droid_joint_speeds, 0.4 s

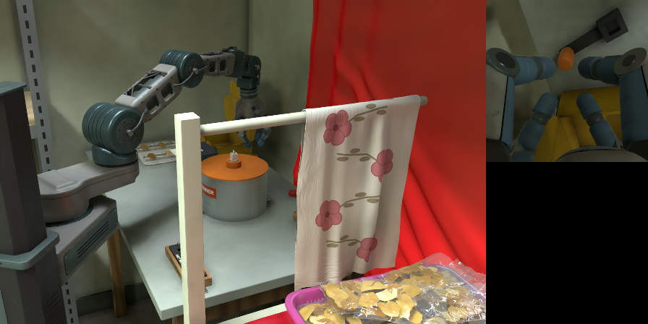R joints 29 -5 58 46 1 68 -97, 717 -317 857, 12 -6 -99, 31 95 -2, 39, tips 0 -29 158, 29 0 157, 0 29 157, -29 0 158. Torso joints 530. Base. Camera -846 -667 1421, 90 22 -37, 24 -97 1

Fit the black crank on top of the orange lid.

[0.00, 0.00, 0.03, 0.02, 0.00, -0.06, 0.00, 0.76, 0.000, 0.000, 0.000, 0.000, 0.000, 0.000, 0.000, 0.000, 0.000, 0.000, 0.000, 0.000, 0.000, 0.000, 0.000, 0.000]
